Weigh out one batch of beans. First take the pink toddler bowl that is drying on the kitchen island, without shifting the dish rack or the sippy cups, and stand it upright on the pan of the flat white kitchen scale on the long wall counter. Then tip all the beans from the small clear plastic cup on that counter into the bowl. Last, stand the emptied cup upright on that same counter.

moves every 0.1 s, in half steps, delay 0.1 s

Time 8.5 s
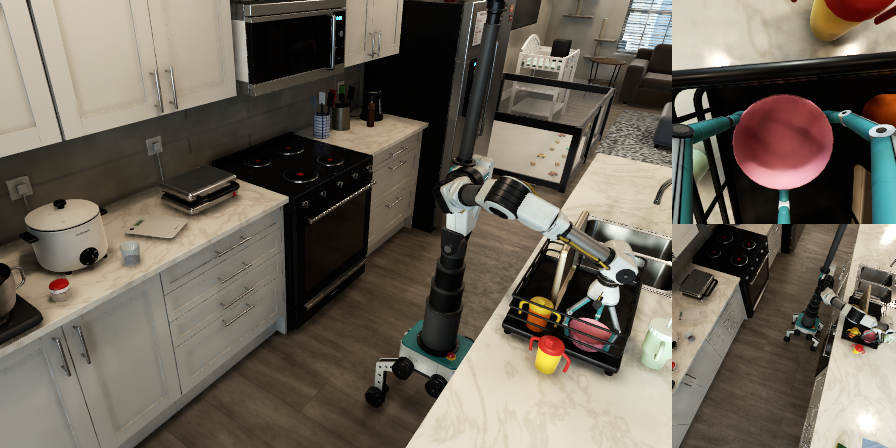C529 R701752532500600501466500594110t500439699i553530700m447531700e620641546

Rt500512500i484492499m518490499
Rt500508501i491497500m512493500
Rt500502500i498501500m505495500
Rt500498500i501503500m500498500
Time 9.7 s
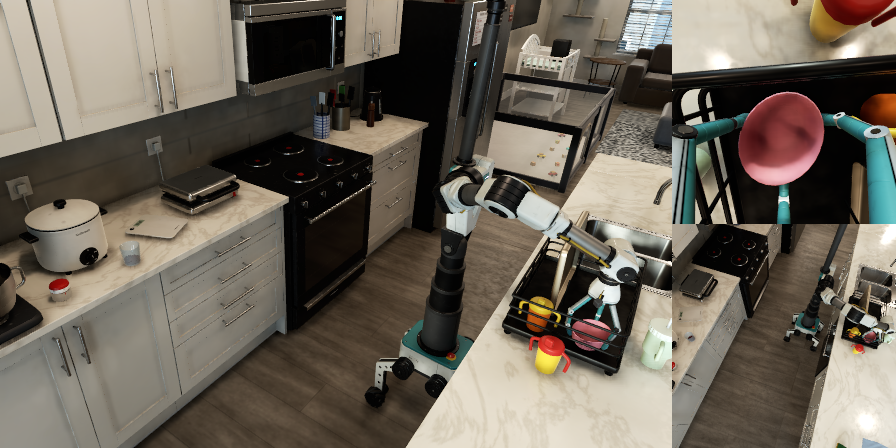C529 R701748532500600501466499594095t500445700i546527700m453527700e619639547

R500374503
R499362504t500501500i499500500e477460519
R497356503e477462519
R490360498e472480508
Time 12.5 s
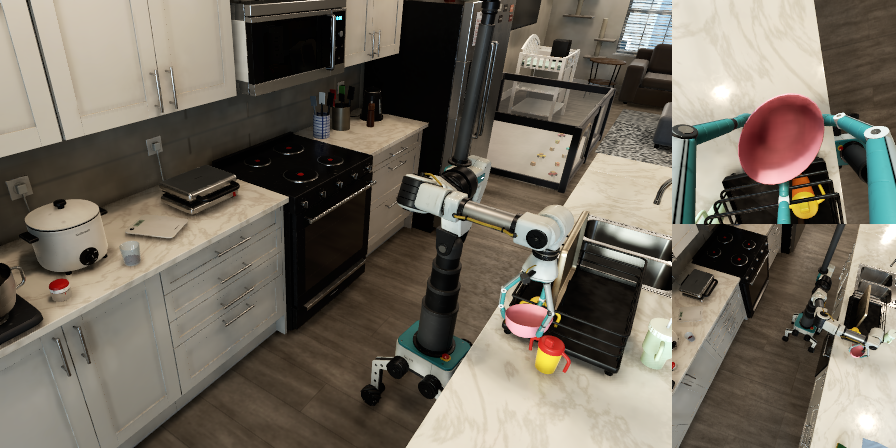C529 R623710498500600500483500599095t500445700i546527700m454527700e553643555

B481475446
B479472440
B476470434
B474468428
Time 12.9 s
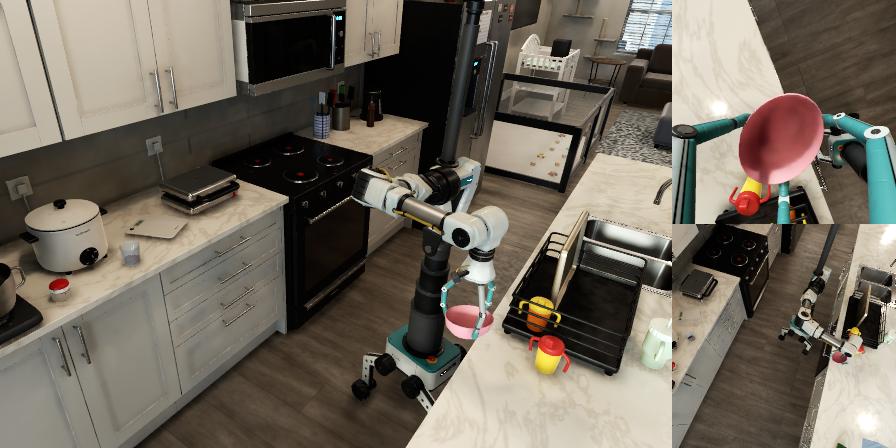C529 R586710498500600500497500600095t500445700i546527700m454527700e529643563

B472465424
B471463420
B470462417
B469462415
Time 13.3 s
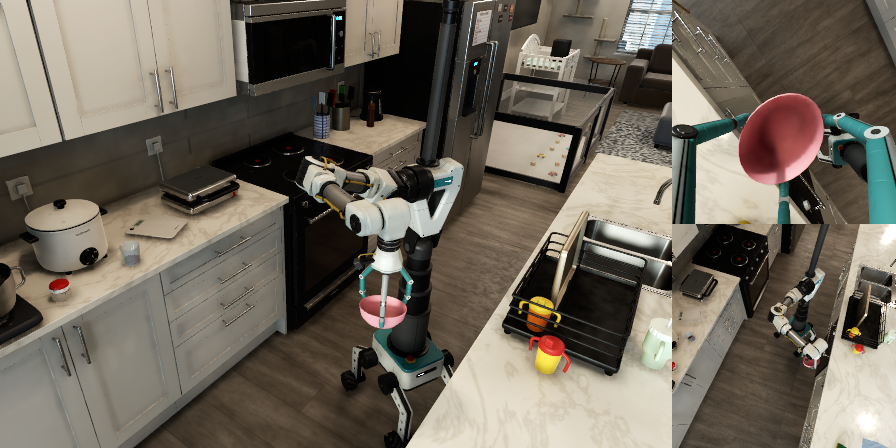C529 R529710509501600500520500598095t500445700i546527700m454527700e489643584

B468461413
B468461412
B468461413
B468461414
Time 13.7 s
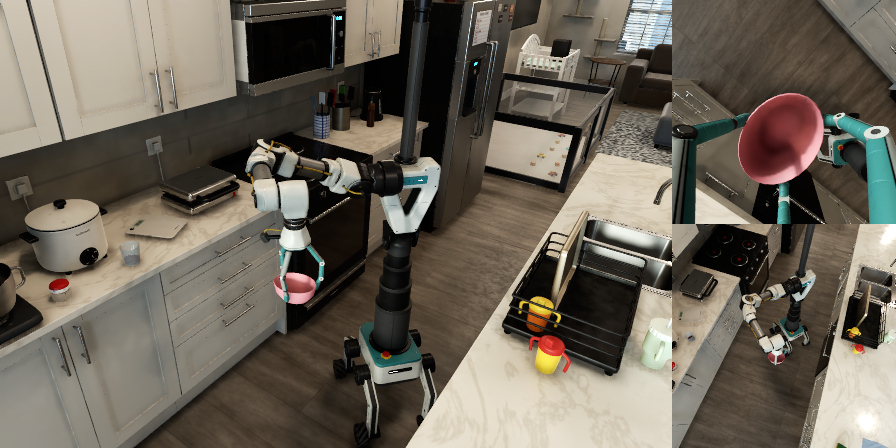C529 R469710536501600500544500590095t500445700i546527700m454527700e450643618

B469461416
B471463418
B472465422
B473466426
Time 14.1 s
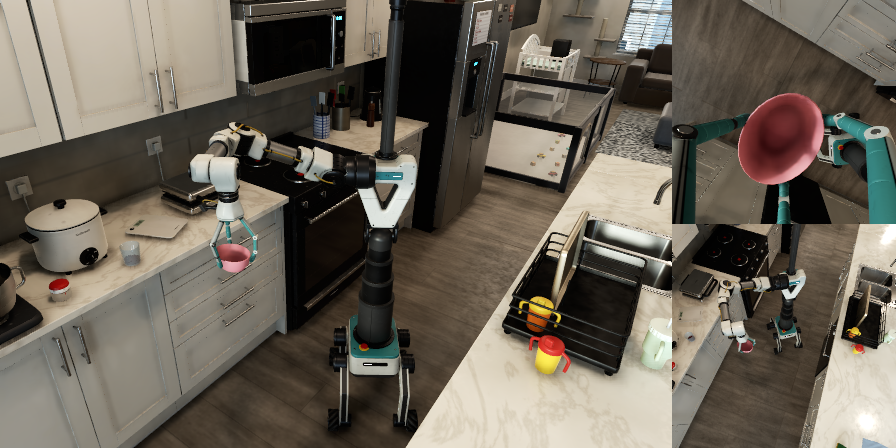C529 R420710575501600500564500577095t500445700i546527700m454527700e421643660

B475468431
B477471436
B480474442
B482477449
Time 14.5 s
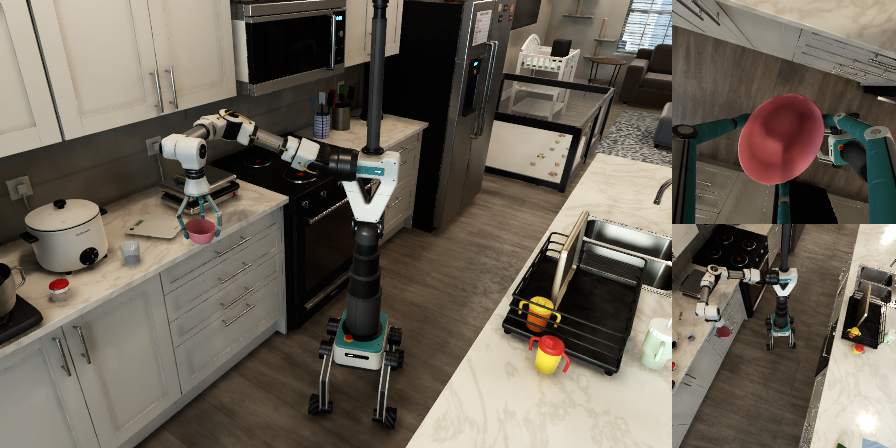C529 R388710615501600499578500563095t500445700i546527700m454527700e405643699

B485480457
B488483464
B491487472
B493490480
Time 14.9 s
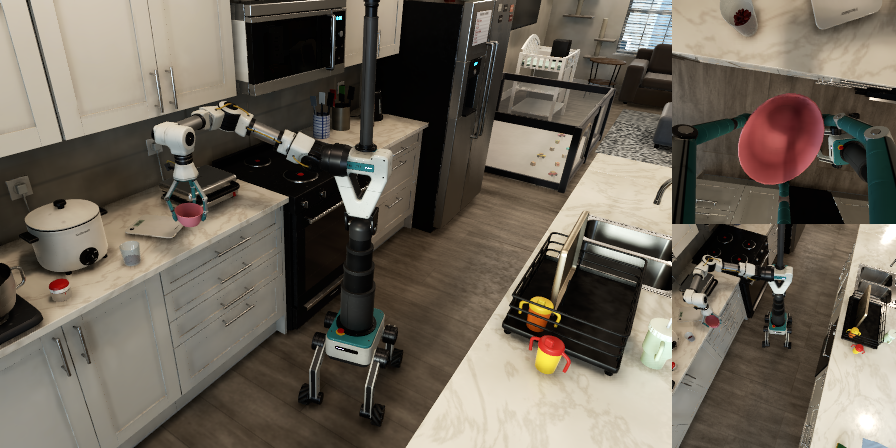C529 R373710642500600499585500553095t500445700i546527700m454527700e400643726

B496494489
hold
hold
hold
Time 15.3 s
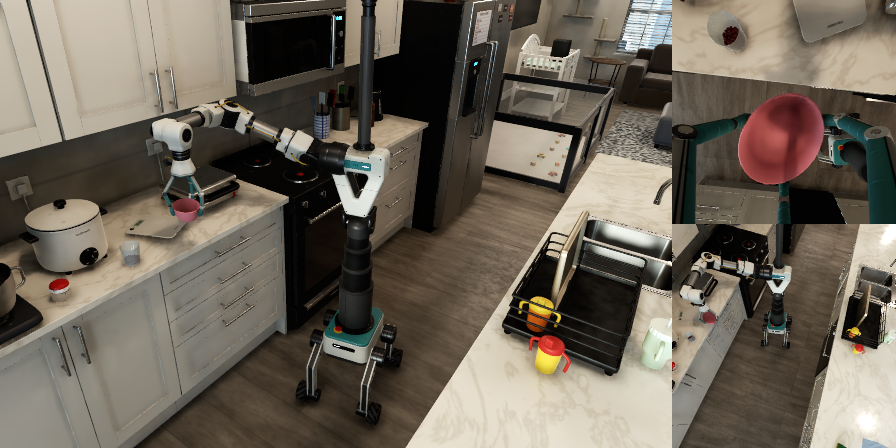C529 R370710649500600499586500551095t500445700i546527700m454527700e398642734

hold
hold
hold
hold
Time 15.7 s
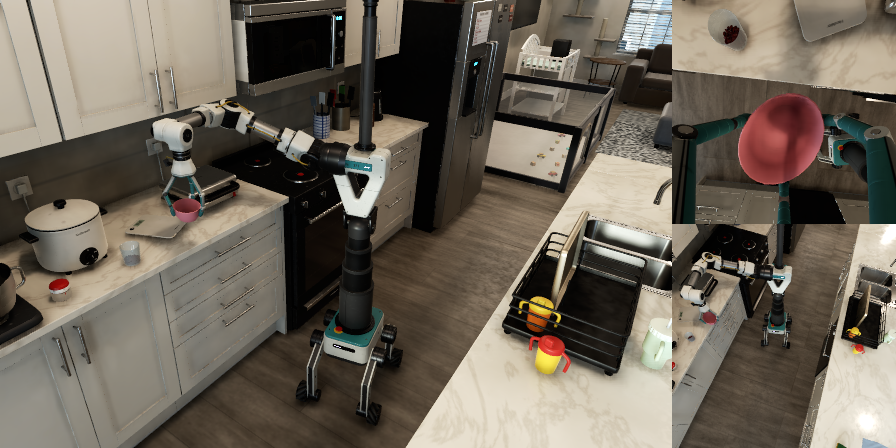C529 R370710648500600500586500551095t500445700i546527700m454527700e398643734

hold
hold
R489508517500492500500
R474520535500484500500
R452538558500474500500
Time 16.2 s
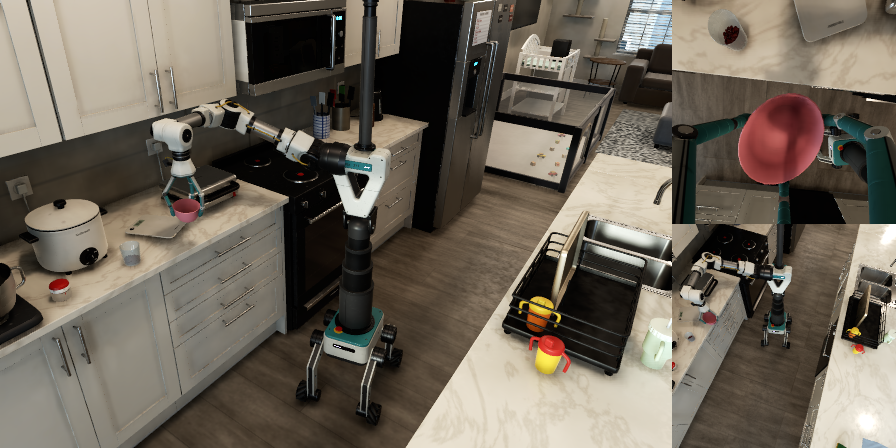C529 R369710649500600500585500553095t500445700i546527700m454527700e398644735

R437550576500466500500
R428558585500462500500
R426562589501460502500
R425562592501458502500
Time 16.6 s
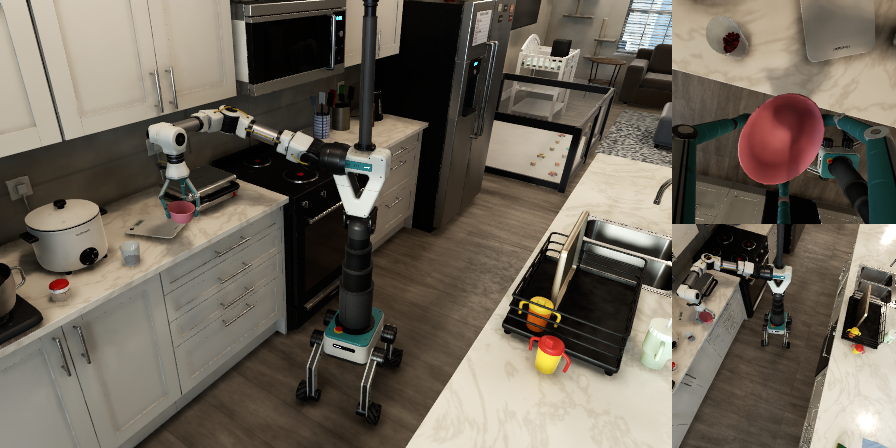C529 R360717659501600499576500565095t500445700i546527700m454527700e396652741

R425562592501458502500
R425562592501458502500
R426562589501458502500
R427562591501458502500
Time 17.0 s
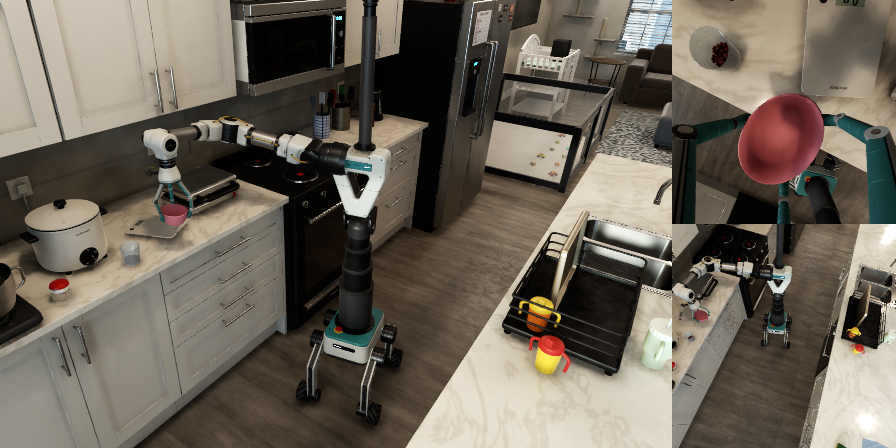C529 R347728674500600499559500581095t500445700i546527700m454527700e395666750

R427562591501458502500e496604514
R428562594503456501500e500596504
R429558599503454501500e506574506
R432548604501450502500
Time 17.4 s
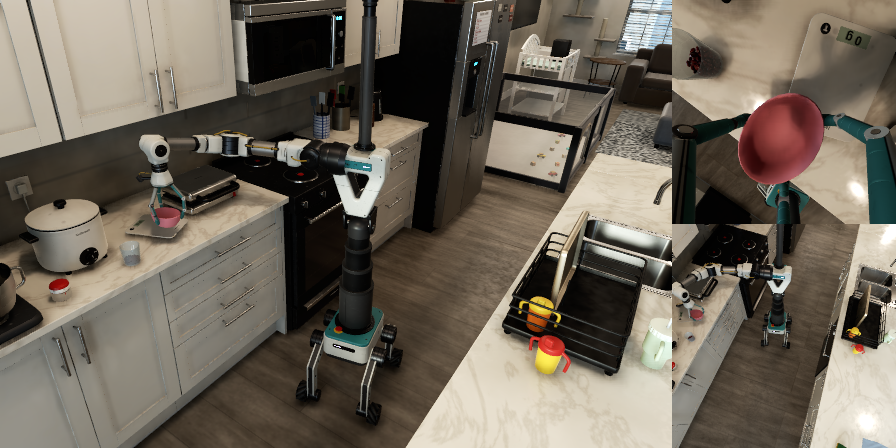C529 R334738688501600499538501592095t500445700i546527700m454527700e394684753

R437540605501450502500
R451544593501456502500
R467546573501466502500
R485542543502478504500
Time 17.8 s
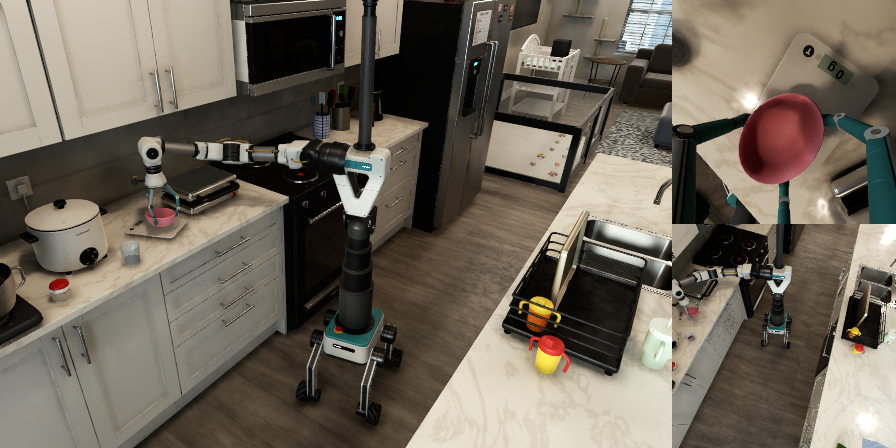C529 R323747704501600499512501599095t500445700i546527700m454527700e396692754

R496530523
R502516508
hold
hold
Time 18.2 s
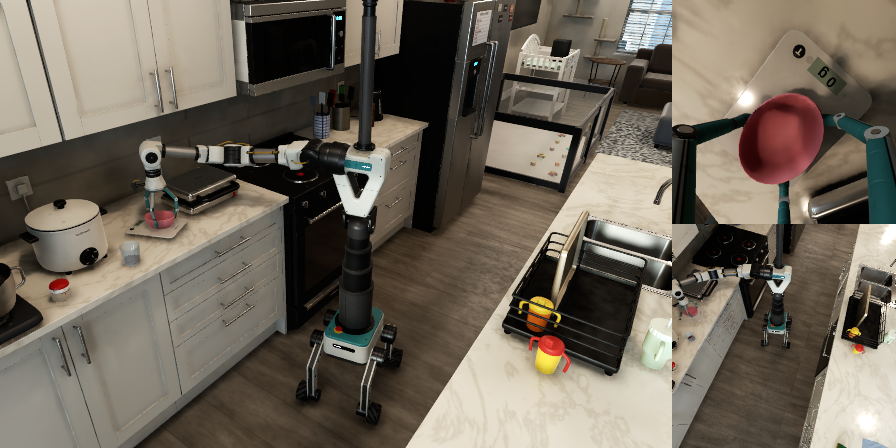C529 R320753709500600500503500600095t500445700i546527700m454527700e396696755

hold
hold
Rm501499500
Rt500501500i499500500m501500500
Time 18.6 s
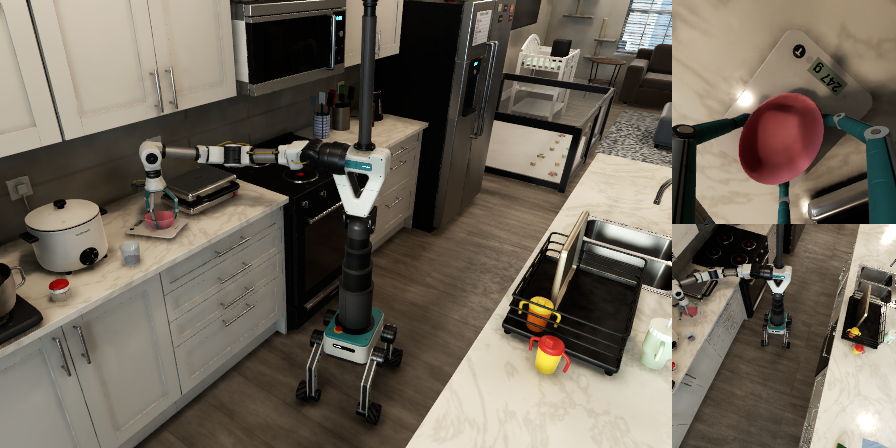C529 R320753709500600500503500600095t500445700i546527700m454527700e396696755

Rt500499500i501501500m499501500
Rt500498500i502501500m498501500
Rt500497500i503501500m497501500
Rt500497500i503502500m497501500
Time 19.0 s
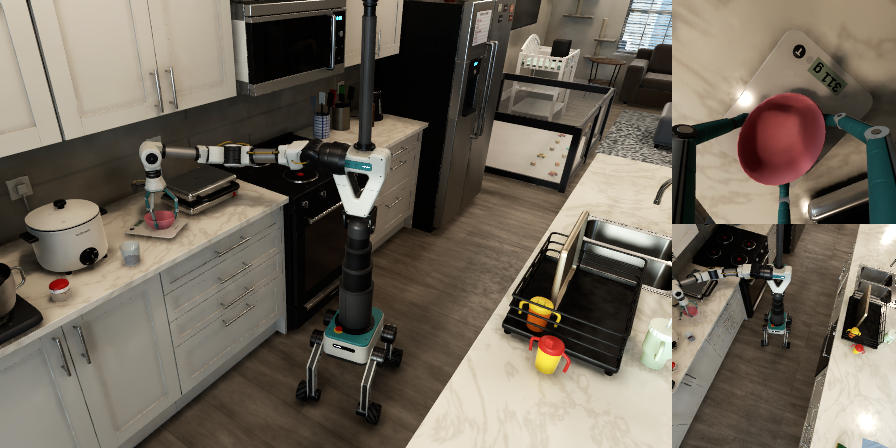C529 R320753709500600500503500600098t500444700i547528700m453528700e396696755

Rt500492500i508504500m492504500
Rt500487500i512506500m488507500
Rt500484500i515508500m486509500
Rt500487500i513507500m488507500
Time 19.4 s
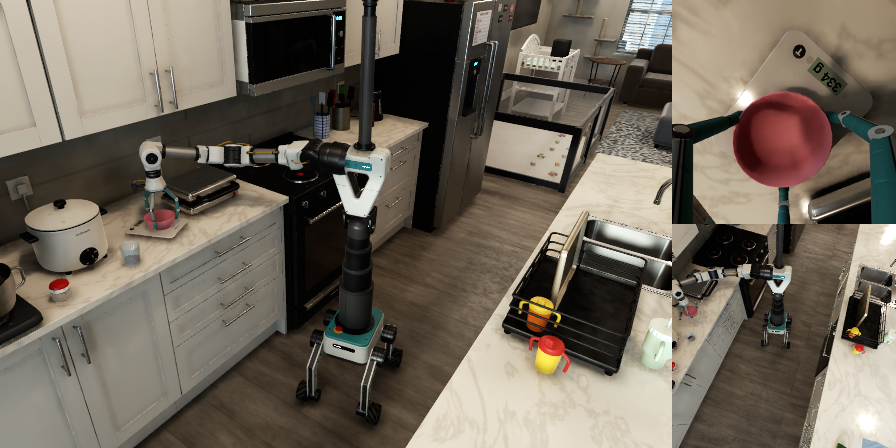C529 R320753709500600500503500600116t500435700i555532700m444532700e396696755

hold
hold
R508490502
R508474502
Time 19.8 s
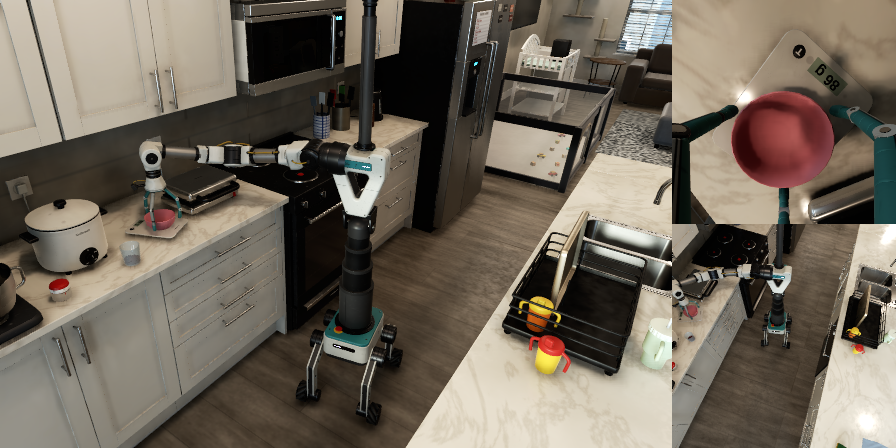C529 R320753709500600500503500600143t500422700i568539700m433539700e396696755

R508448498
R511416492502498504500
R519410464509492513500
R532430425518484529500
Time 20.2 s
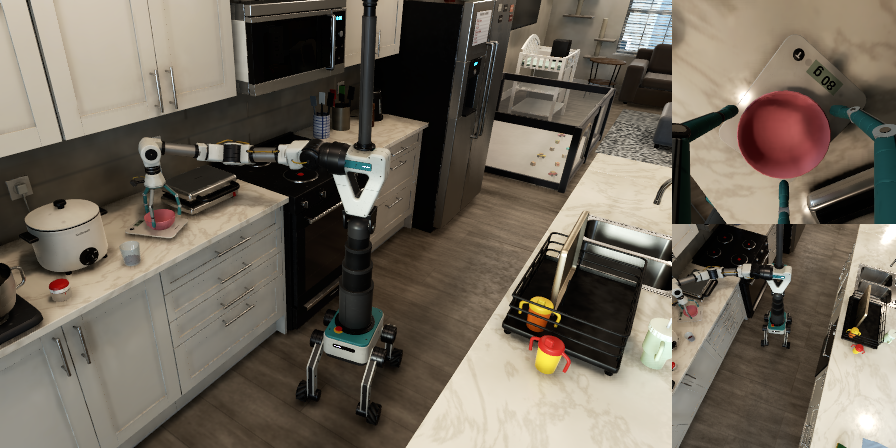C529 R320747708499600500503500600143t500422700i568539700m433539700e396693755

R542462390524478544500
R546484372526472552500
R542494369522470556500
R539498371517468557500
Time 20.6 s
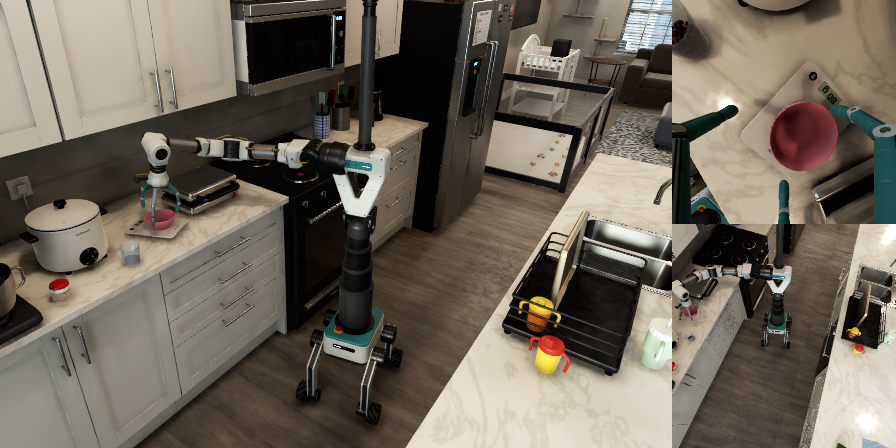C529 R324738692475596513492485599143t500422700i568539700m433539700e395684753

R534504374511468558500
R528508377508466557500
R525510379506464556500e496404434
R523512380506464556500e497414415
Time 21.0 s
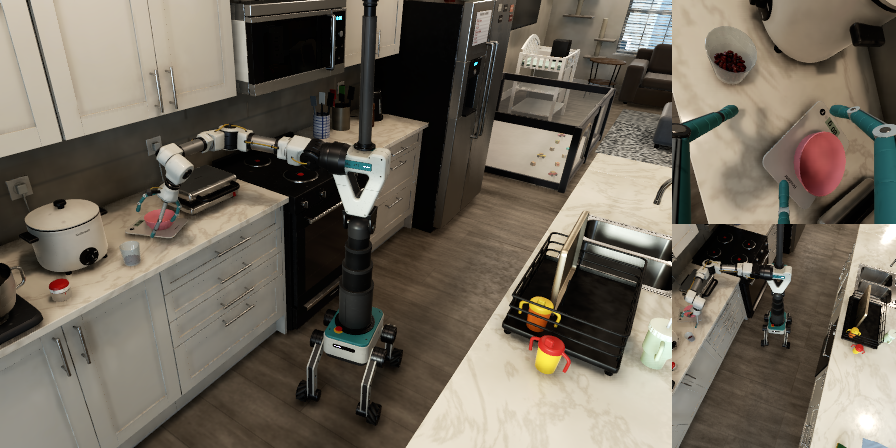C529 R326738674446583514483474595143t500422700i568539700m433539700e394670749

R521514384506464556500
R519514389506464556500
R513520408506466552500
R508522436504470545500
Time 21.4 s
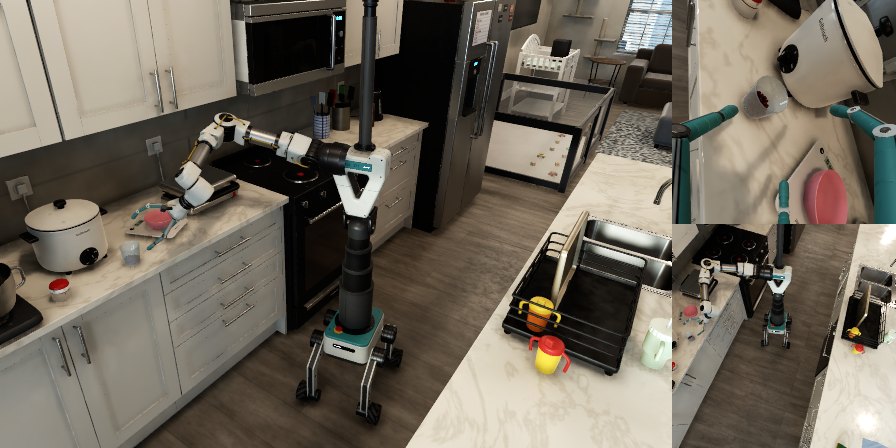C529 R327739653419558503475461589143t500422700i568539700m433539700e394654728

R504520466502478533500
R502512487
hold
R503498501499498503500
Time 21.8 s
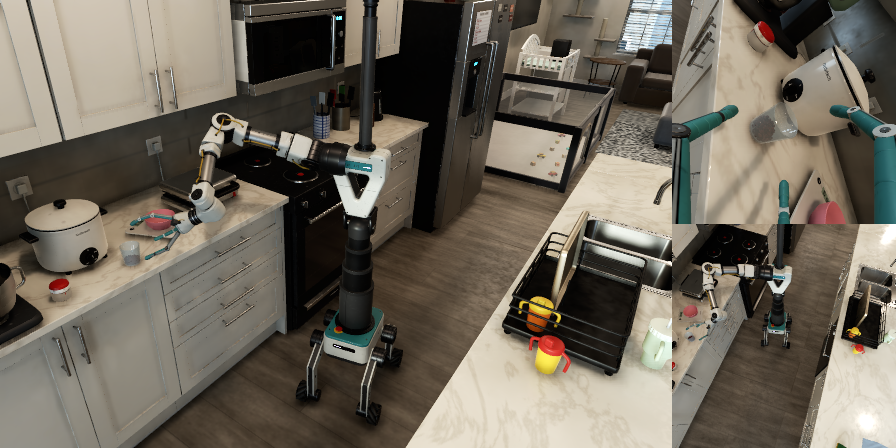C529 R326741646410543494472455585143t500422700i568539700m433539700e394654721

hold
hold
R488502500t500502500i499499500m501500500
R474508498t500508500i494496500m506497500
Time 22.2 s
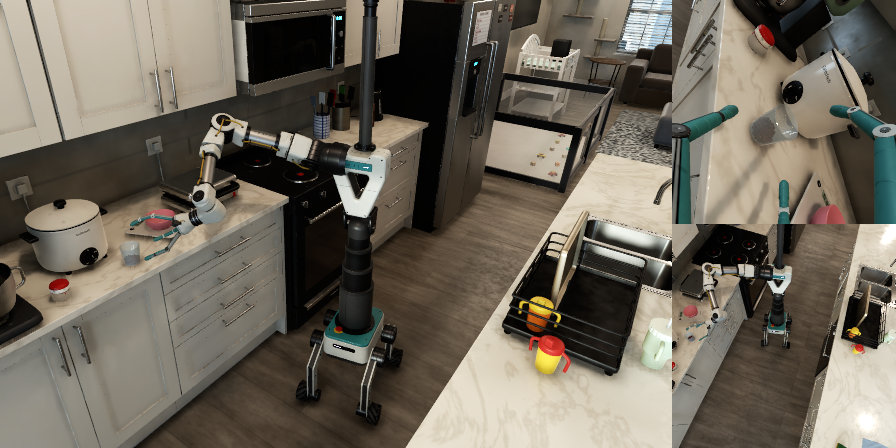C529 R326742645410542493472455585143t500422700i568539700m433539700e394654721

R451518495t500511500i491495500m509495500
R439524493500498500500t500511500i491495500m509495500
R433528494t500511500i491495500m509495500
R438526495t500511500i491495500m509495500
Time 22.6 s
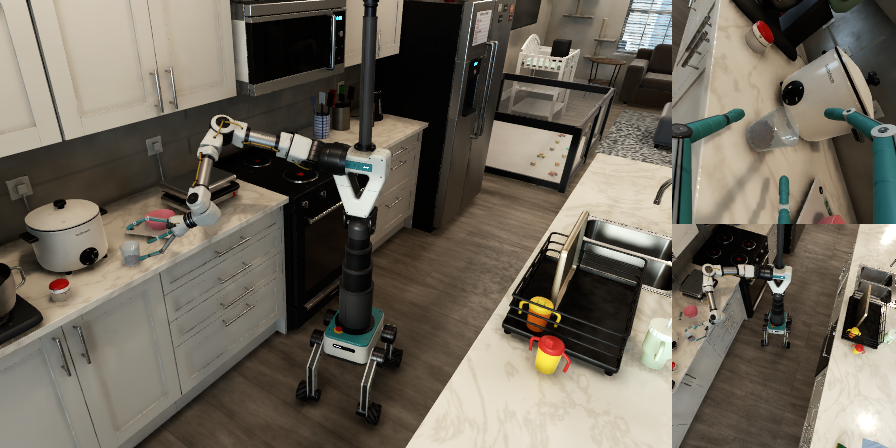C529 R320744644410542493472455585123t500433700i559534700m441534700e393655719

R451520497t500504500i491495500m509495500
R465512499t500505500i497498500m503498500
Ri496498500m503498500
R494500501t500505500i495497500m504497500
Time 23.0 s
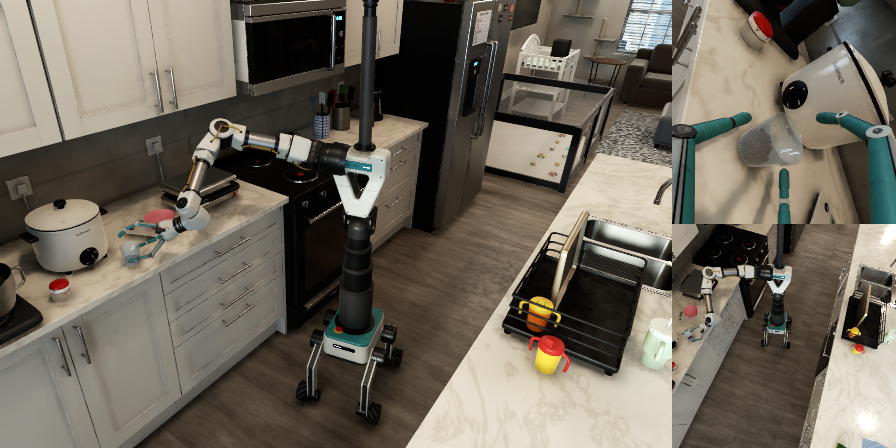C529 R311749644410543492471455584102t500442700i549529700m451528700e393658716

Rt500501500i499499500m501499500
Rt500504499i496497499m505497499
R503496501t500499500i501500500m499501500
Ri501501500m499501500
hold
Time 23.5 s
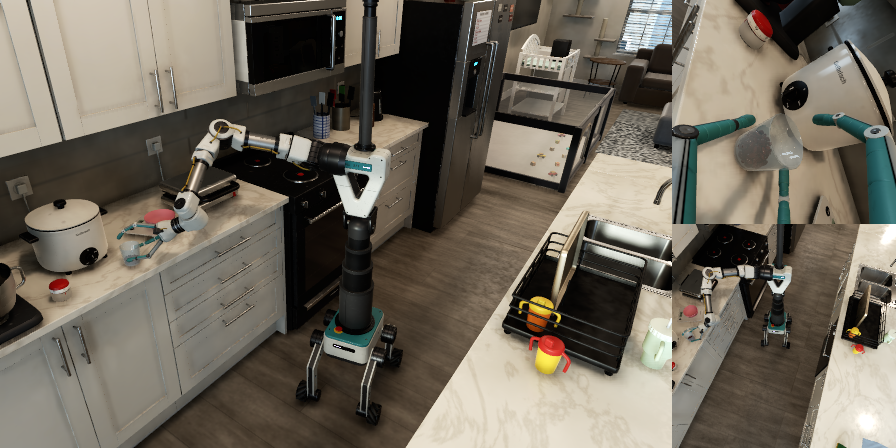C529 R309749643410543492471455584093t500447699i546526700m454526700e393658715

hold
hold
R503494501
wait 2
Rt500505500i495497500m505497500
Rt500511500i491494500m509494500
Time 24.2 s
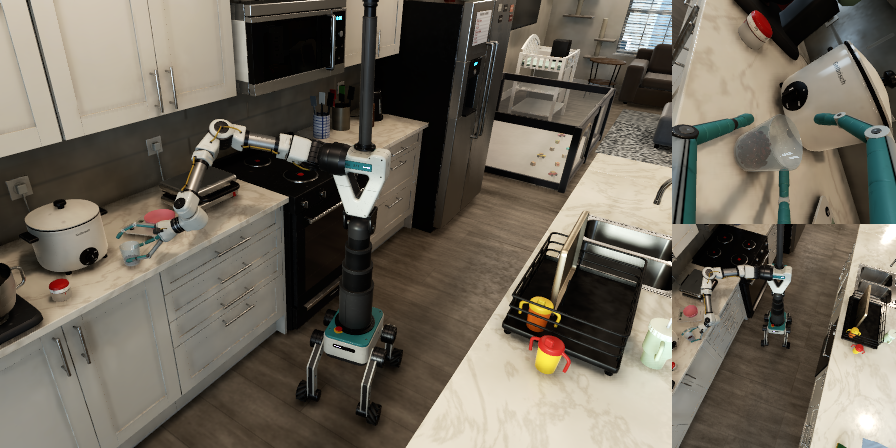C529 R309749643410543492471455584094t500447700i546527700m454527700e393658715

Rt500512500i490494500m510494500
Rt500512500i490494500m510494500
Rt500502499i497499499m503498499
Rt500505499i494497499m508495499
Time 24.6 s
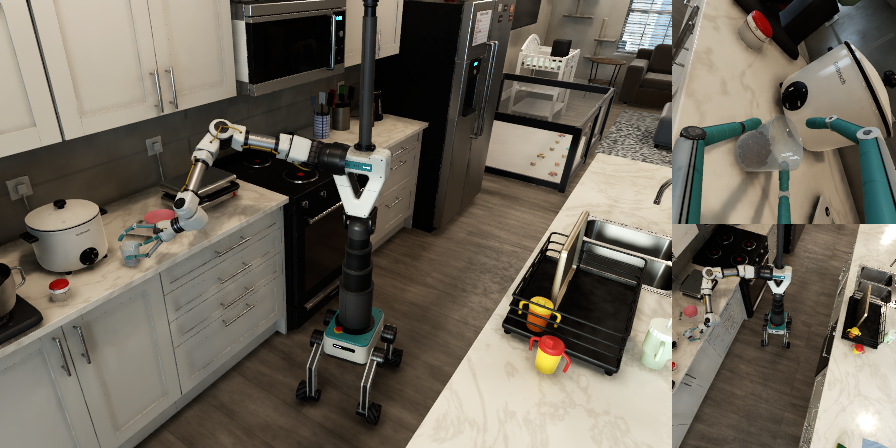C529 R309749643410543492471455584071t500458700i535520700m463522700e393658715

Rt500509498i490495498m513491497
Rt500511498i489494498m514491497
Rt500514498i490494498m514488497
Rt500514498i494496499m512486497
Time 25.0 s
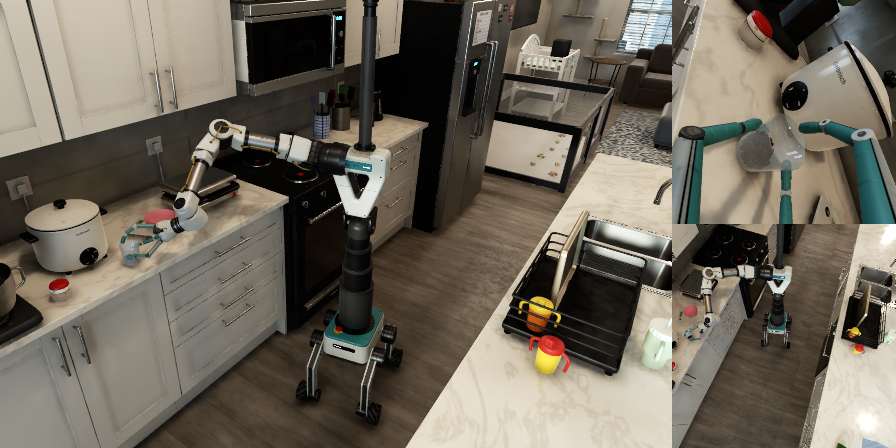C529 R309749643410543492471455584059t500460699i523514697m467524699e393658715

R503490501m512484498
R503480501
R504454511503502501500e500492525
R507422526507504501500m512483497e503482546
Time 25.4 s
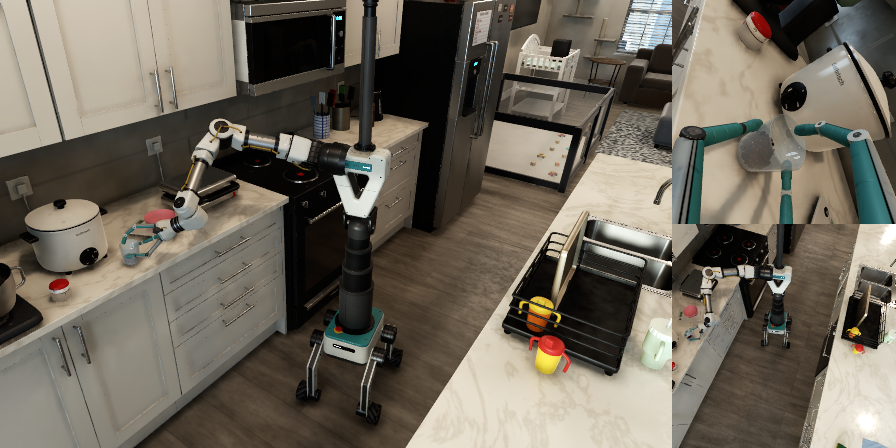C529 R309748643410543492471455584056t500460699i520511697m467524700e393658716

R512406555516508500500
R518414586526512502500
R520432612535518501500
R522450627539520501500
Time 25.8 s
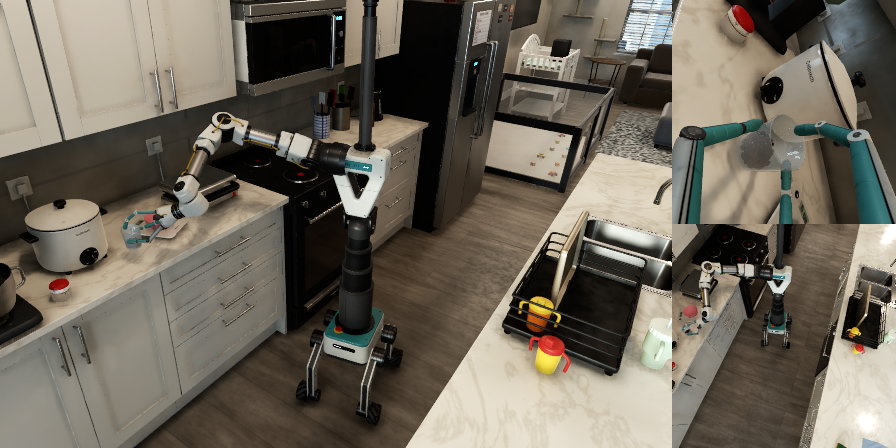C529 R311734653410543500475447581057t500460699i520511697m466523700e394654725

R523458633541522500500
R525462637541522500500m512482496
R524462640542522502500
R523464638542522502500
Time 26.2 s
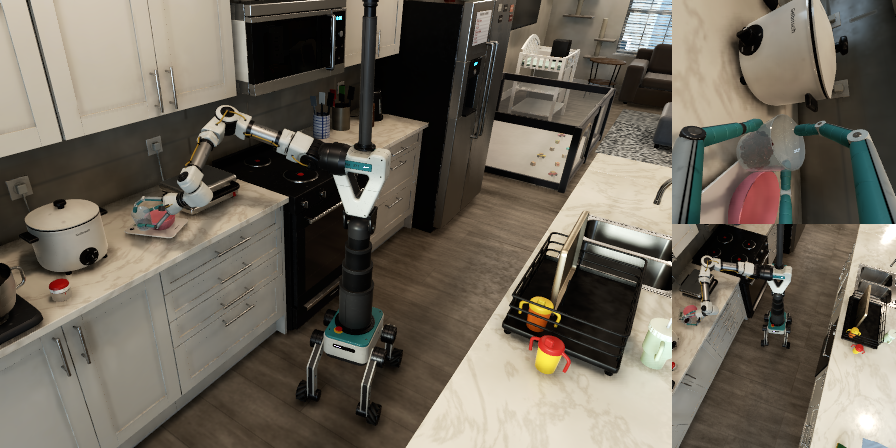C529 R314728675411540519483430569057t500460699i520511697m466523700e396649734

R523472638546522500500e516468516
R523486638551520497500e512472505
R523506633558518493500
R523524629563514490500
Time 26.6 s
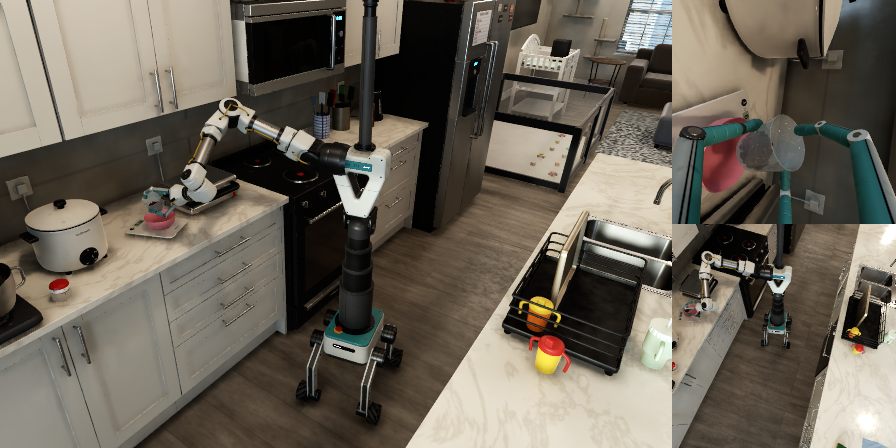C529 R317724699414533538489414551057t500460699i520511697m465522700e399643738

R521532614562512489500
R518534595553510489500
R514524567539508492500
R510512538522504495500
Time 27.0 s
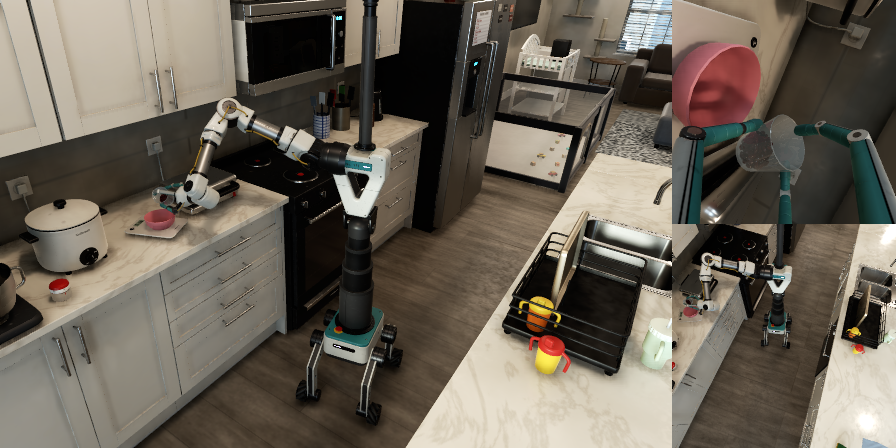C529 R320729718418523553486403521057t500460699i520511697m465522700e399641734

hold
Rt500512499m512483497
R504498503
hold
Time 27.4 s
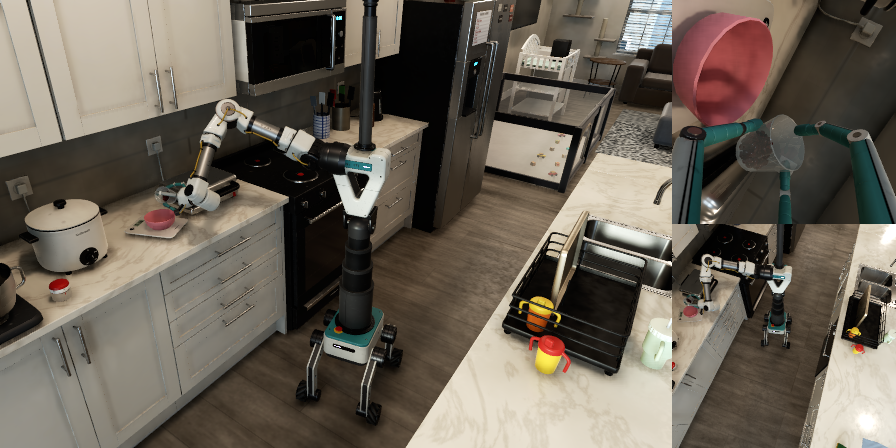C529 R321730721419521555485402514057t500459699i520511697m465522700e398642732

hold
hold
hold
hold
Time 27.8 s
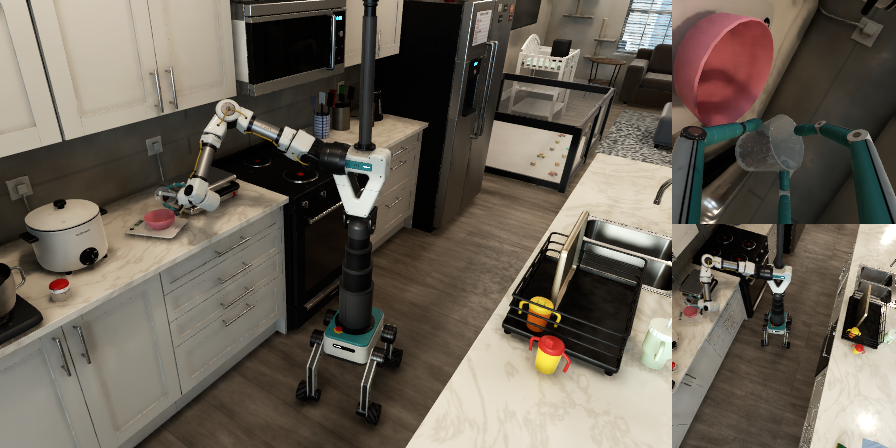C529 R321730721419521555485402515057t500459699i520511697m464521700e398642732

R503498501
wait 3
R502496499507498496500
R501496497516496491500
R502498495525494484500
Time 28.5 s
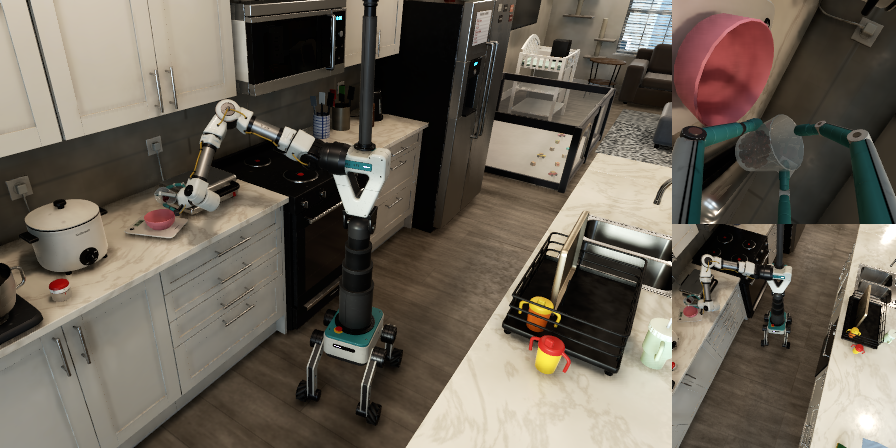C529 R321730721419521555484402514057t500459699i520511697m464521700e398642732

R501500493531492478500
R501504490537492475500
R500506491538490474500
R500508488538490474500
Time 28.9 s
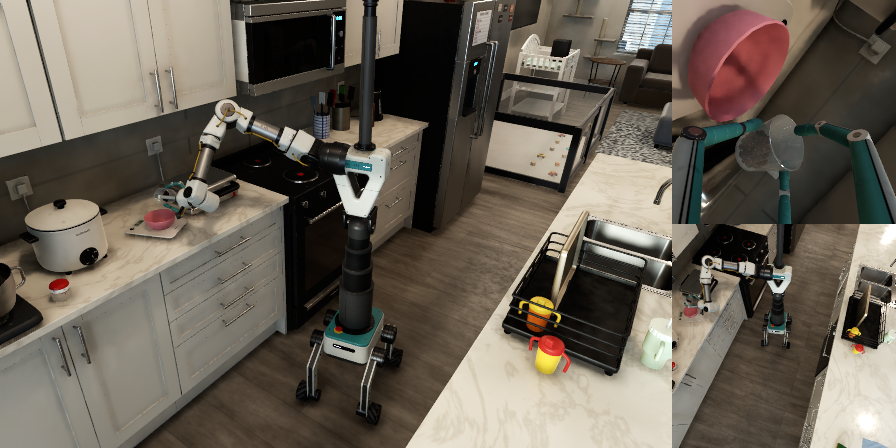C529 R320731720419520555474403498057t500459699i520511697m464521700e398641728

R499508489537490473500
R500508491537490473500
R500508491536490474500
R500508491533490477500t500516498i498499500m518489497e495514475
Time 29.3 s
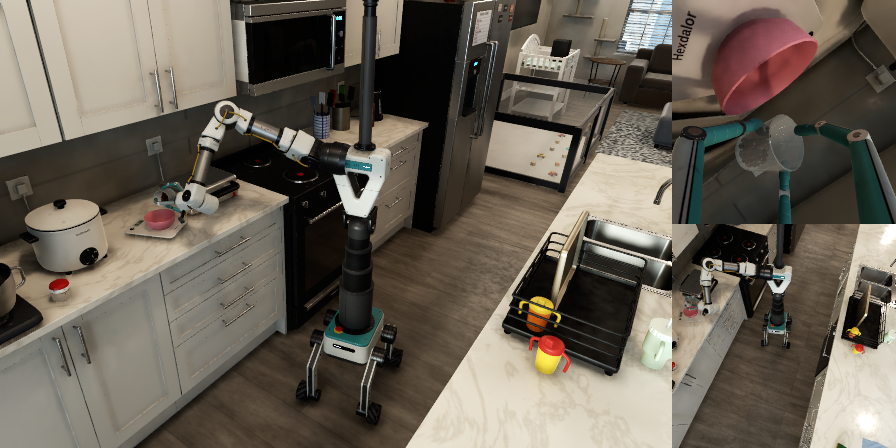C529 R320733718419521555461411476057t500459699i520511697m464521700e399641722

R500508491530492479500
R501508493528492480500
R501508493526494481500t500515497i498499499m516484496
R501506493525494484500t500514498i499500500m514484497
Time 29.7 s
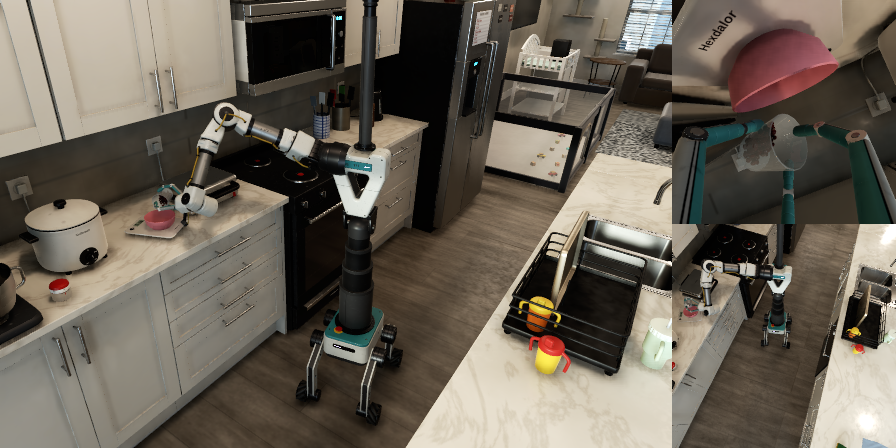C529 R319735716419521555452423459054t500462699i518510697m469526700e399641718

R501508493524494485500t500513498i502501501m512485497
R502508495522494486500t500511498i504502501m510485497
R502508495522494486500t500510499i504502501m509486498
R502506495522494486500i503502501m508486498
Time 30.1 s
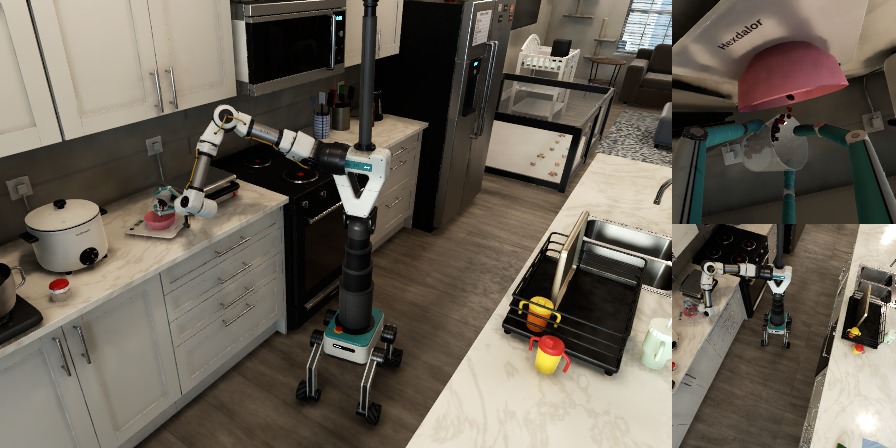C529 R319736715419521555447434447055t500462699i519511697m470527700e399642713

R500504496524494485500t500512498i499500500m511485497
R501502493523494483500t500513498i498499499m512484497
R502500495523494483500t500514498i497498499
R502498495523494483500
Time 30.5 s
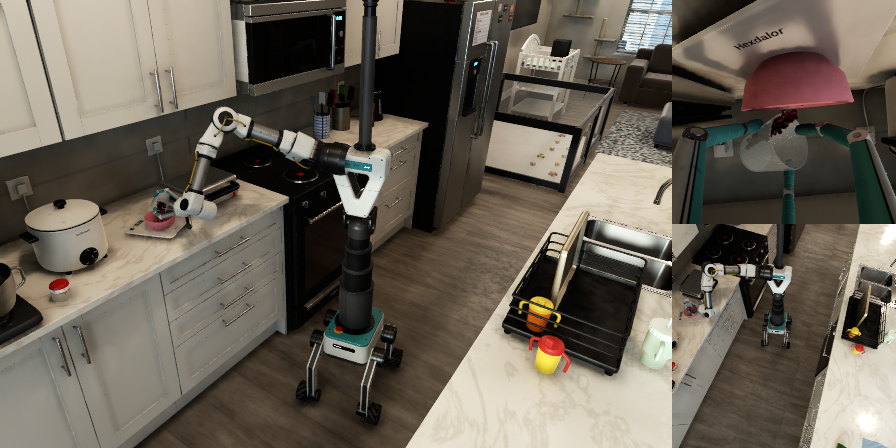C529 R318738714419520555444446437056t500461700i520512697m470526700e399642710

R502494495524494485500t500513498
R502490495524494485500t500512498i501501500m511485497
R501486493525494484500t500511498i503501501m510486498
R501482493528492480500i503502501m509486498
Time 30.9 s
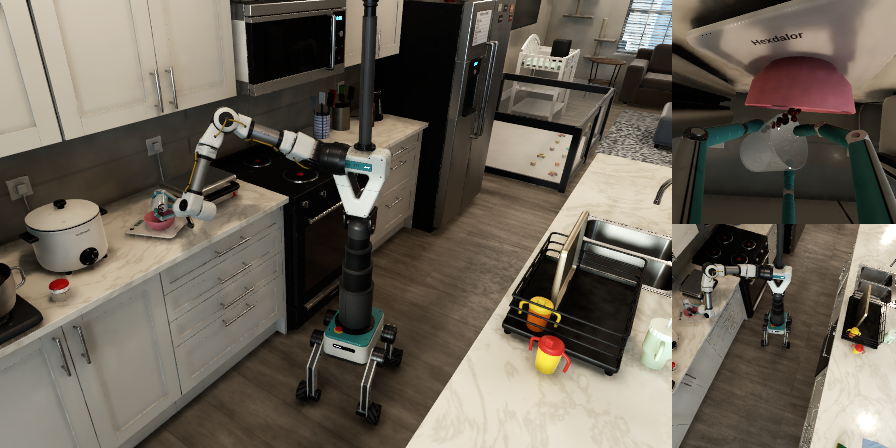C529 R318737713419521555441462428055t500462700i519511697m470526700e400641706

R502482495530492479500
R503484496522494486500i499500500m510485498
Rt500512498m511485497
Rm512485497
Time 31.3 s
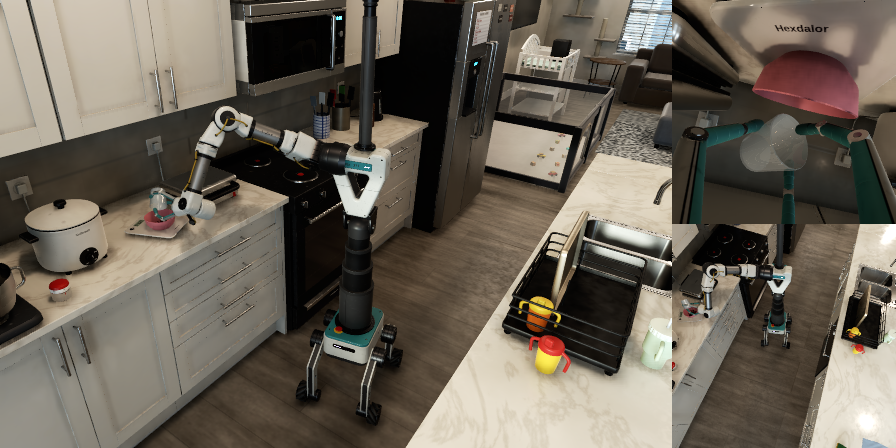C529 R318735712419521555441478422056t500462700i521513698m469526700e402639704

R503496501502500499500
Rm511485497
Rt500511499i501500500m510485498
hold
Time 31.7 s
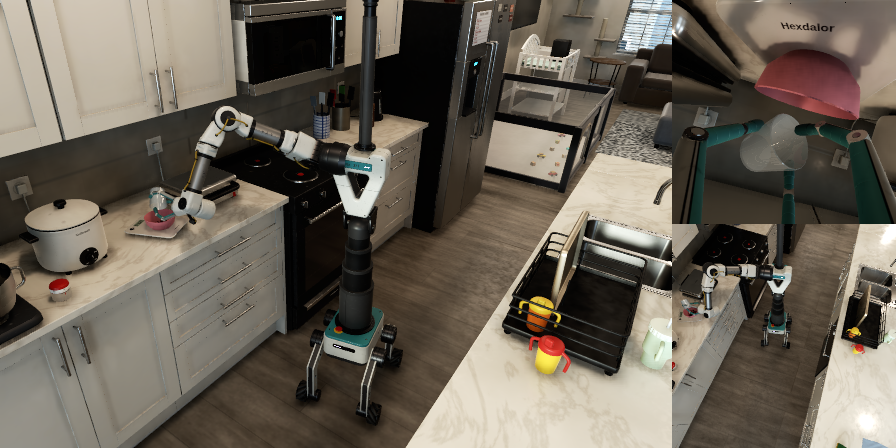C529 R318735711419521555441480421056t500462700i520512698m469527700e402639703

Rm509486498
R504496500493502504500t500510498i501501500
R507492501480504513500i502501500
R509488500463510525500m508487498
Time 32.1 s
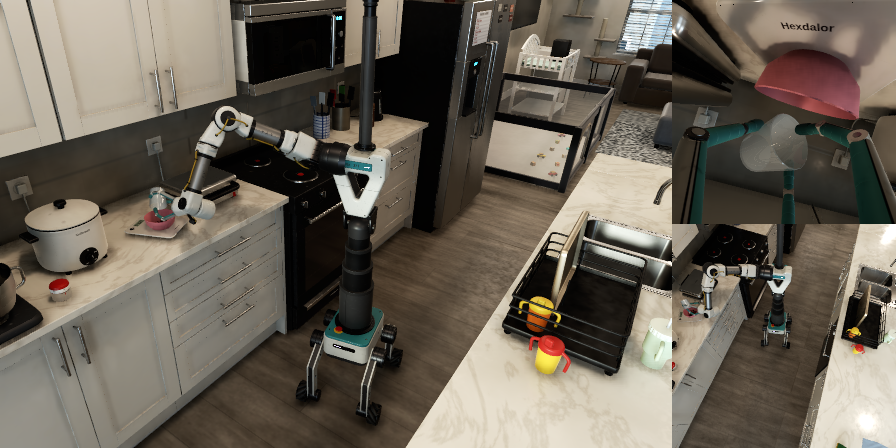C529 R318735711419521555441480422056t500462700i521512698m469526700e402639703

R511484499447514536500t500511498i499500500m510486498
R511480494435518545500t500514498i496498499m513484497e487510546
R513478491428520548500t500515497i494497498m515483496
R513474482426520548500i496497499
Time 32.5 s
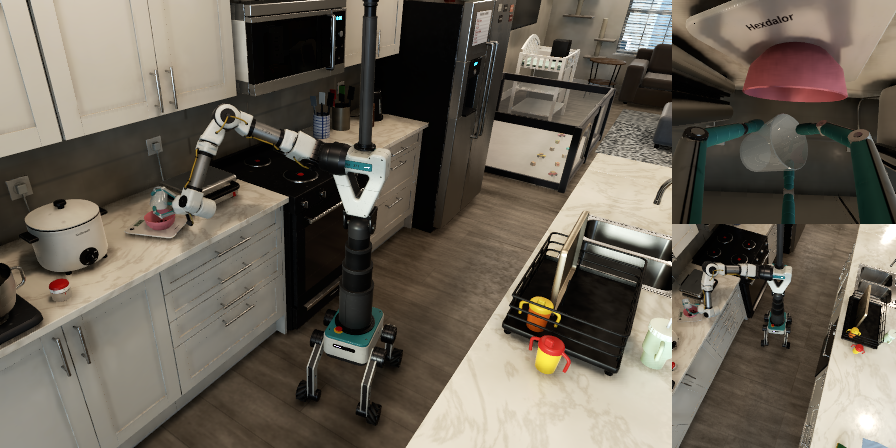C529 R319733711419521555442452434056t500462700i521512698m469527700e401639708

R513474470425518546500t500513498i500499500m512483497
R513472457424518544500t500511498i503502501m510484497
R513470445421518543500t500509499i505503501m508485498
R513470440420518542500t500508499i505503501m507485498
